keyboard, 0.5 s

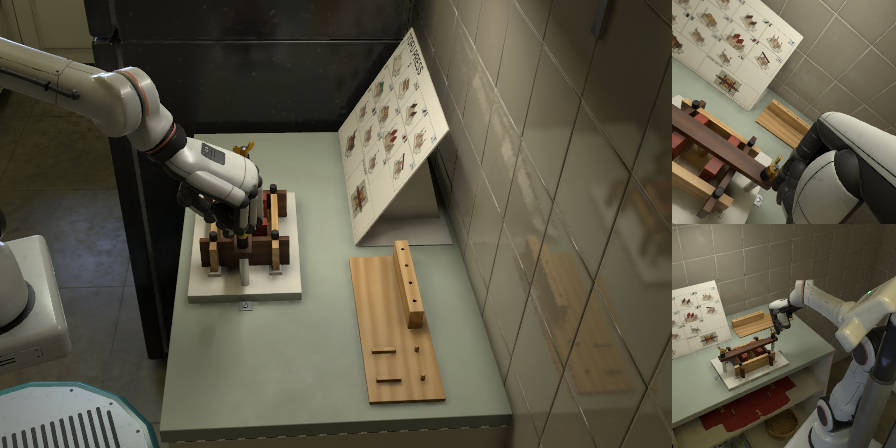R -149 796 969, 0 100 0, 100 0 8, 0, tips 29 62 114, 25 65 176, 9 62 106, -14 57 94, -32 55 85. Base. Camera 950, 2 62 78, 100 -3 0

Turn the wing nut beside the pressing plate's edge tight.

> r1 w1 index -1 1 1
